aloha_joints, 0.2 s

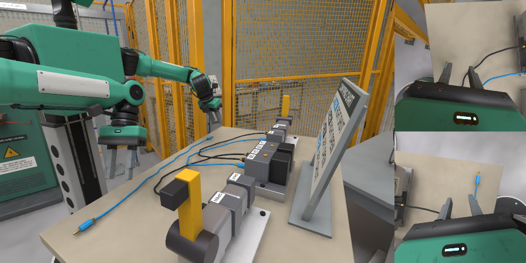R joints 86 37 -103 118 -113 102 157, 499 -208 115, 15 -43 -89, -96 -29 -2, 40. L joints 61 61 -75 120 -129 104 126, 508 376 114, 16 43 -89, 94 -34 1, 40. Torso joints 675. Camera 884 -474 352, -48 83 -30, 87 49 -5
[1.071, 1.061, -1.304, 2.103, -2.251, 1.823, 2.198, 0.37, 1.493, 0.643, -1.804, 2.063, -1.970, 1.781, 2.735, 0.37, 0.675]

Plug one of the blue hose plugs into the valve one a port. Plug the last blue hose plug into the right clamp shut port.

[1.031, 1.050, -1.290, 2.120, -2.216, 1.898, 2.379, 0.37, 1.477, 0.739, -1.802, 2.108, -1.937, 1.807, 2.838, 0.37, 0.675]
